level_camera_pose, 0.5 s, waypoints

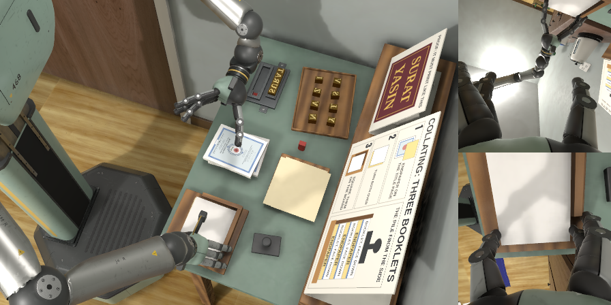R -133 1381 408, 11 95 30, 93 1 -38, 114, tips 0 -68 146, 23 80 144, 0 65 148, -23 82 144. L -86 1192 660, -41 12 -90, 90 22 -38, 126, tips 0 76 145, 23 -102 129, 0 -74 147, -23 -102 129. Base. Camera 1413, -3 90 44, 100 4 0
R467845352511595530593501462114t500500500i500500500m500500500r500500500 L479798415459512410590522462126t500500500i500500500m500500500r500500500 B500500500

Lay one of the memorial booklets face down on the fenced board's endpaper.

R467846352511595530593501462118t500497500i500499501m500502501
